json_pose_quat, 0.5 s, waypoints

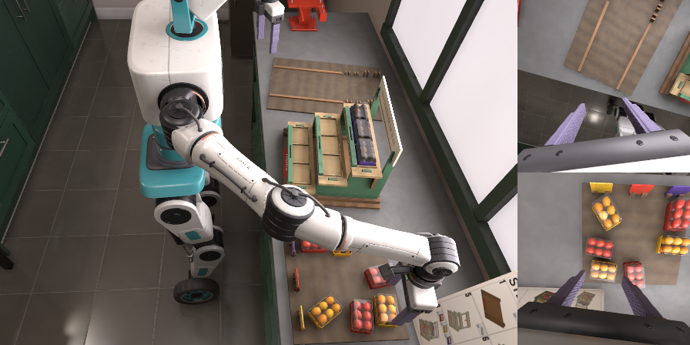R 520 -581 916, 0 0 -100, 19 98 0, 86. L 330 350 1029, 0 0 -100, 34 -94 0, 86. Base. Camera 117 -841 1816, 11 60 -79, 99 -13 4
{"right": {"position": [0.520, -0.581, 0.916], "rotation": [0.000, -0.096, -0.995, -0.002], "gripper": 0.086}, "left": {"position": [0.330, 0.350, 1.029], "rotation": [0.002, -0.985, -0.173, -0.001], "gripper": 0.086}, "base": [0.000, 0.000, 0.000]}

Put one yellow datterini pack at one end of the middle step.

{"right": {"position": [0.520, -0.581, 0.870], "rotation": [0.000, -0.097, -0.995, -0.002]}, "left": {"position": [0.330, 0.349, 1.029]}}
